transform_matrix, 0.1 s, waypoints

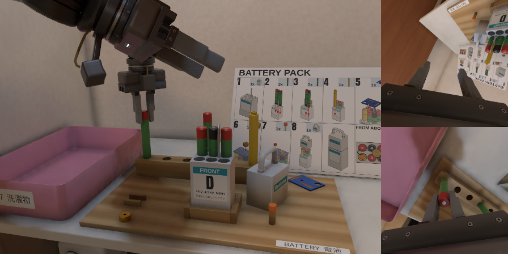R 643 -80 967, 0 0 -100, 59 -81 0, 22. L 291 -249 1129, 28 -82 -50, 87 43 -22, 60. Camera -197 -267 1178, 96 8 -27, 7 -100 -4
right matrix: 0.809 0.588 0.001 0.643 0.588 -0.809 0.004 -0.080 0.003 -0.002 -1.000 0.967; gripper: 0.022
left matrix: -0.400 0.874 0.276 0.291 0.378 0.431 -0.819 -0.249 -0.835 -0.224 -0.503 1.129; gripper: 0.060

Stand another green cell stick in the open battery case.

right matrix: 0.806 0.592 -0.001 0.643 0.592 -0.806 -0.002 -0.080 -0.002 0.001 -1.000 0.967; gripper: 0.000
left matrix: -0.402 0.873 0.277 0.291 0.377 0.433 -0.819 -0.249 -0.835 -0.225 -0.503 1.130
